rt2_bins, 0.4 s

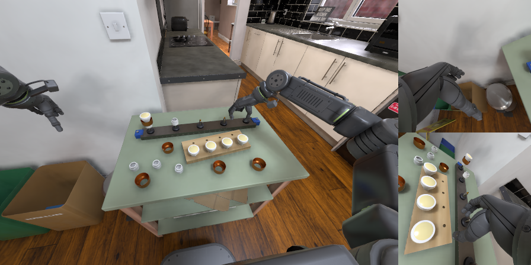R 564 -256 124, 0 0 -100, 49 87 0, 44, tips 12 11 105, 20 68 105, 6 67 105, -8 34 56, -18 32 50. L 527 380 222, 0 0 -100, -88 -48 0, 81, tips 13 10 103, 18 -89 104, 3 -90 105, -11 -90 102, -24 -88 86. Base. Head -9 44. Camera 134 -12 491, 70 -11 -70, -15 -99 0

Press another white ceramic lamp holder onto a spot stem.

0 124 142 134 128 128 128 114 128 128 128 128 128 128 128 128 128 128 128 128 128 128 128 128 128 128 128 128 128 0 128 128 128 128 128 128 128 128 128 128 128 128 128 128 128 128 128 128 128 128
